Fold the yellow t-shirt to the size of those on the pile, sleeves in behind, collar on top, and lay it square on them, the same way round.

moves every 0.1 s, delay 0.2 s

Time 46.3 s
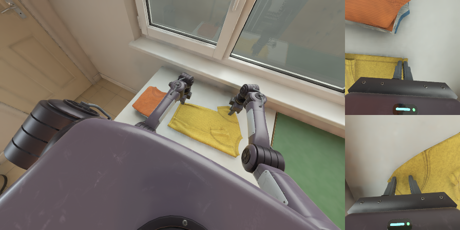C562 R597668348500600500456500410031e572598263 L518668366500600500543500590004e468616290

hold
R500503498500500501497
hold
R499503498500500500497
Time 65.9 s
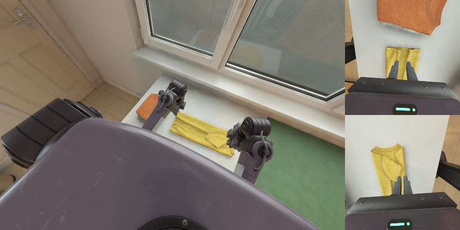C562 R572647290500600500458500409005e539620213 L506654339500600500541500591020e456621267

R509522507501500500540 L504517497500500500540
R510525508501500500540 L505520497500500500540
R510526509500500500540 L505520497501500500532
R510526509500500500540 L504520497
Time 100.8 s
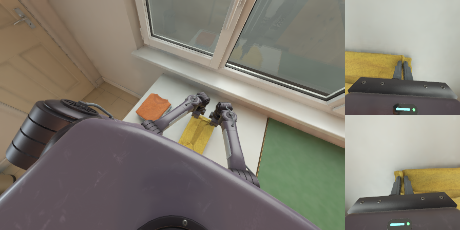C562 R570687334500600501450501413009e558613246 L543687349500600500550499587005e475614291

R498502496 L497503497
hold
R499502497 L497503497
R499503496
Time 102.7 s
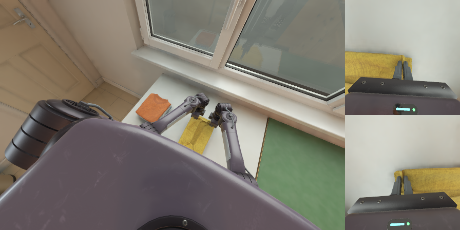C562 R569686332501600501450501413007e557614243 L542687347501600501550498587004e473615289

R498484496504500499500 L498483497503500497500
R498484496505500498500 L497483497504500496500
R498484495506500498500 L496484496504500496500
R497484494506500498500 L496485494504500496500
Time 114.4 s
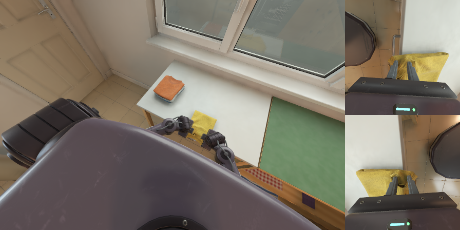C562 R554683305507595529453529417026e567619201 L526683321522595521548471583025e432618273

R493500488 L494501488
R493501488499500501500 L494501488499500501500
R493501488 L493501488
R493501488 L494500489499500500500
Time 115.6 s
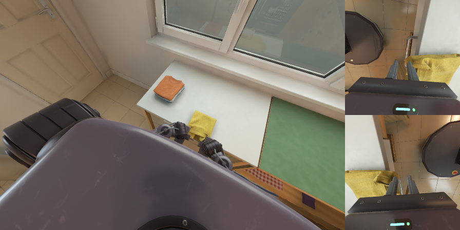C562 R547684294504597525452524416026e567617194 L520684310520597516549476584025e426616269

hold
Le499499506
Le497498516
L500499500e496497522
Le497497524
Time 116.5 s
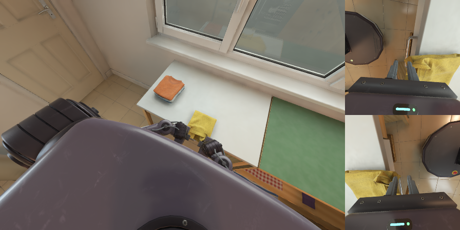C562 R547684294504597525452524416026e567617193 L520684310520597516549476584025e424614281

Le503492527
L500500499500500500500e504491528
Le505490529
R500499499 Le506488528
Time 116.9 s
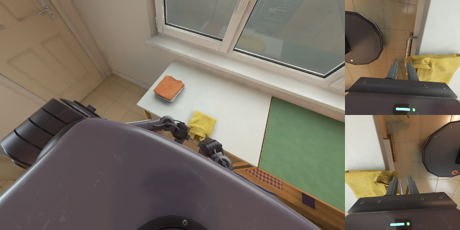C562 R547684294504597525452524416026e567617193 L520684310520597516549476584025e424611293

Le507487528
Le509486528
Le510486527
L500499499e511485526
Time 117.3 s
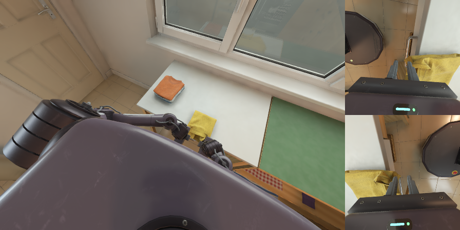C562 R547684294504597525452524416026e567617193 L520684310520597516549476584025e427605305

Le512484525
Le510487518
Re510499506
Re519498510
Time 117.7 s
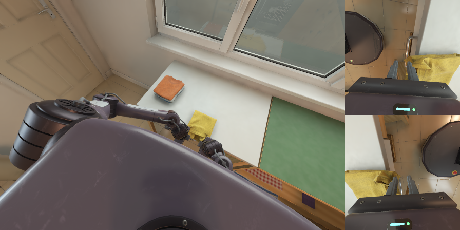C562 R547684294504597525452524416026e567617193 L520684310520597516549476584025e431598317

Re519497511
Re517497511
Re517497513
R499498499499500500481e512497511 L499498499500500500483
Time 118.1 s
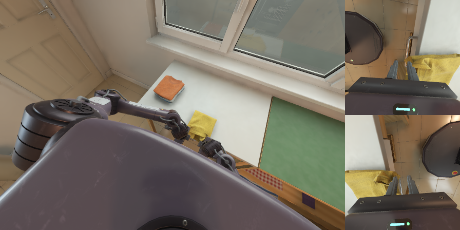C562 R547684294504597525452524416026e574616196 L520684310520597516549476584025e432597319

R499494499499500501500e501500505 L499494500
R499490499500500502500e490503498 L499490500499500499500
R499485500499500503500 L500485499497500499500
R499483501499499503500 L501482500496500500500
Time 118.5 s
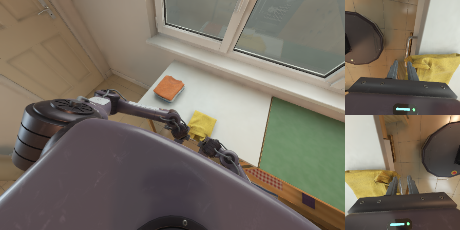C562 R547683294504597525452523416024e579615200 L520683310520597516549476584023e432597319

R501483504499499503500 L502483503496500500500
R504484509498500504500 L506484507496500499500
R506485514498500504500 L510485512496501499500
R507488517498500504500 L512487515496501500500
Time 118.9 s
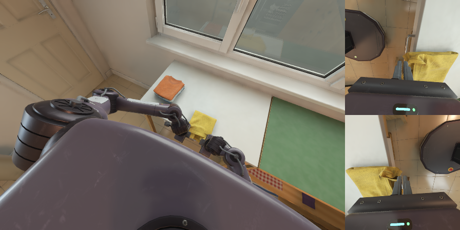C562 R548676295499597523451520415004e568618198 L520676311521597511549480585006e432596320

R508492519498499504500 L513491516496500500500
R508496519498499503500 L514495516496500500500
R508498518498500503500 L513498515496500500500
R508499518499500503500 L513499515496500500500
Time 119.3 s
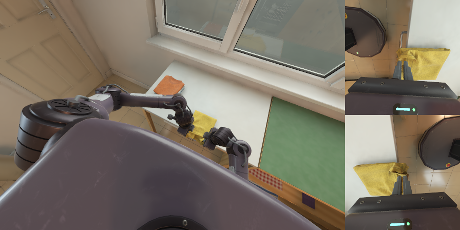C562 R551671302492598520451514414004e550621208 L525671317522598505549485586006e436595322

R507500518499500503500 L513501515496501499500e514496507
R507501518498500503500 L513501515497501499500
R507502517498500503500 L512502514497500500500
R506502515499500502500 L510502512497500500500
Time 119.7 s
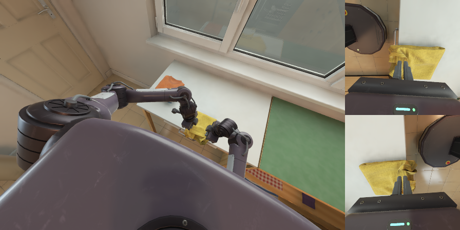C562 R554671311487598518451509414004e545621220 L531671324522598498549491586006e442594325

R505502511e512496516 L508502509498500500500
R503501506500500501500e511497512 L505501505
Re506498508
R500499499
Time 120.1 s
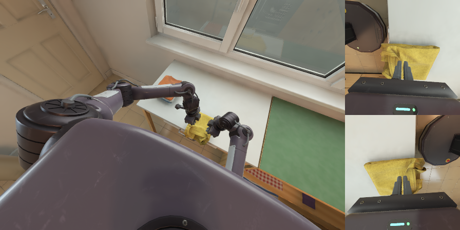C562 R556672318484598515450505413004e547619228 L535672330522597494550494587006e447593326

hold
hold
R501501501 L502502500
R501504502 L503505501
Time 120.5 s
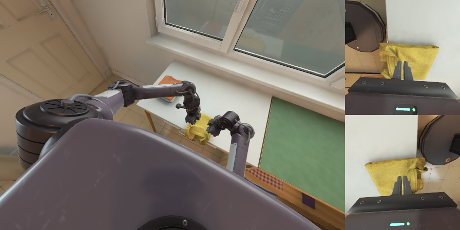C562 R557672318483597515450505413004e548619230 L536672330522597494550494587006e448593326

R500507503 L504507501
R500508503 L505508501
R500509503 L504510501
R501511502 L503512500499500500500
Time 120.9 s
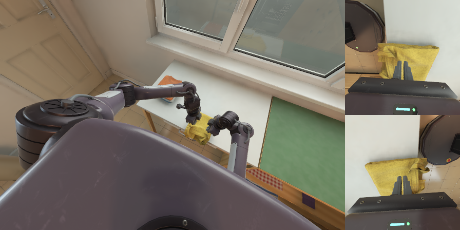C562 R557674319483597515450505413004e551619230 L537674331522597494550494587006e449593326

R500512500 L501512499
R499512498 L499511497
R498509496501501500500 L498508496
R497505494 L497505494501500500500
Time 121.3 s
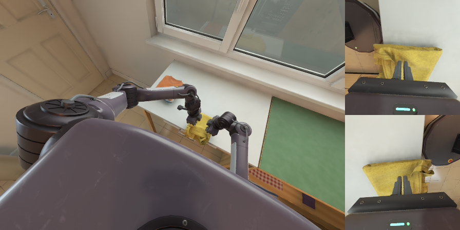C562 R557679321483597515450505413004e556619230 L538679332522597493550495587006e451595325

R496502491501500500500 L495502492502500499500
R495501488502500499500 L493501490502500499500
R494500486 L491500487502500499500
R493499485502500499500 L491500486
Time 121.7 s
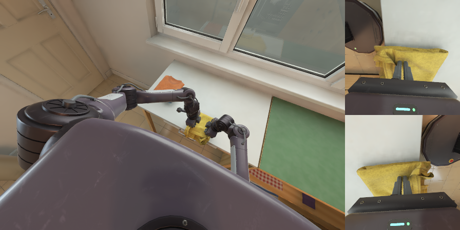C562 R556682319483597516450506414004e557620226 L537682329522597494550494587006e450596323

R494500486 L491500488501500499500
R495500487501500499500 L492500489502500499500
R496500488501500498500 L492500489
R496500488 L492500489502500500500
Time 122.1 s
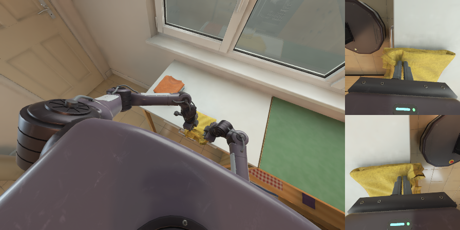C562 R553682313485597519450509414004e557621218 L534683324524597496549491586006e444597322

R496500488502500499500 L492500490
R496500488502500499500 L492500491502500500500
R496500489 L494500492
R497500492501500499500 L495500493501500499500
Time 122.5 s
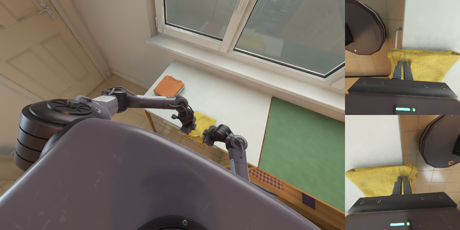C562 R551683308487597521450512414004e559621212 L530683320524597499549489586006e440597321

R498500494 L496500495501500499500
R499500495 L497500496501500500500
L499499498
hold
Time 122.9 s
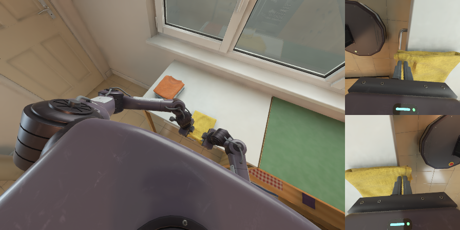C562 R550683305489597522450514414004e561621207 L528683317525597501549487586006e436597320

hold
hold
R498499495502500499500 L497499496502500499500
R496499491504500498500 L494499492504500498500
R494499488505499497500 L492499488505500497500
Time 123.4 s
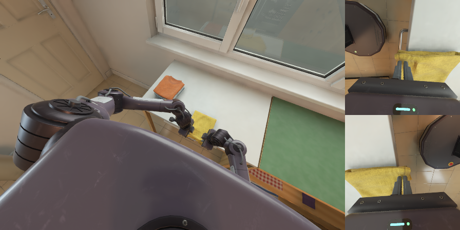C562 R550683304489597522450513414004e561621207 L527683317525597501549486586006e436597320

R493499486506499496500 L492499487506500497500
R493499485506500496500 L491499487506500497500
R494499486506500497500 L491499488506500496500
R495499488506500498500 L492499489505500497500
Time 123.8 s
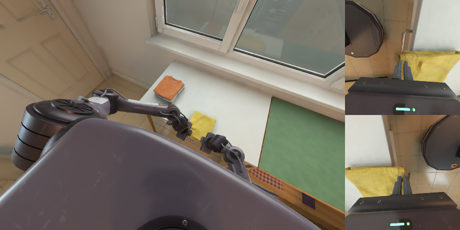C562 R548683300493596529452522415004e570618199 L524683313528596508548478585006e430596318

R496500490504500498500 L494499491504500498500
R497500494 L497499495
R499499498501500499500 L498499498501500499500
hold
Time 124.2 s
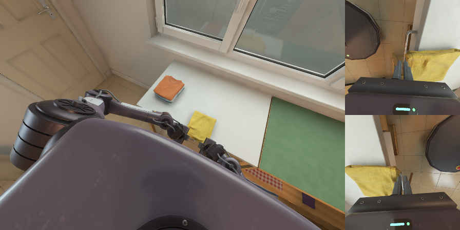C562 R546683294497593536453530417004e580613193 L521682309532593515547470583006e425595317

L500500499
R499500499500500500540 L500500498500500500540
R498500497501500500540 L499500497501500499540
R498499496503500499540 L498499496503500498540
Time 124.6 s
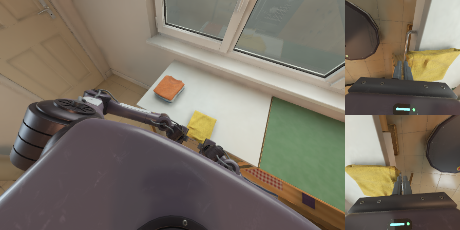C562 R545682294498593537453531418004e581613193 L521682308533593516547469583006e424595317

R497499495505500497540 L496499495505501497540
R497499492506500496540 L495499493506501497540
R497499490508500496535 L495499492508500496532
R496500490509500495500 L494499491509500494500
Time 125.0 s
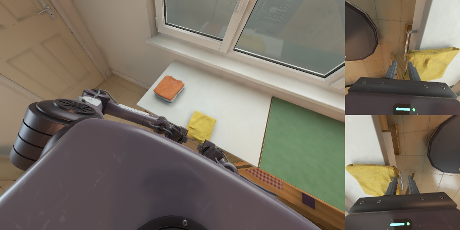C562 R544682293499591540453536419035e584611192 L520682307536591520547464581038e422594317

R496500489510500494500 L493500490510500494500
R496500489511500494500 L493500491511499493500
R496500490512500494500 L494500492512499493500
R497500492512500493500 L494500494512500493500e516513496
